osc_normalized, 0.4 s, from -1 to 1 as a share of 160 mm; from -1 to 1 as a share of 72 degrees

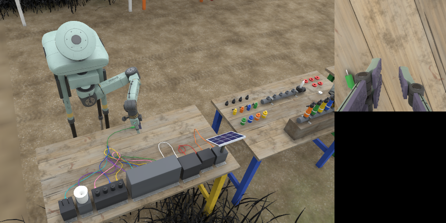R 563 259 916, 4 19 -98, 93 -37 -3, 26. Base. Camera 1774 -197 2399, -62 34 -71, 42 90 7

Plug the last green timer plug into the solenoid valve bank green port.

[-0.511, -0.090, -0.031, -0.003, 0.014, 0.311, 0.57, 0.000, 0.000, 0.000]
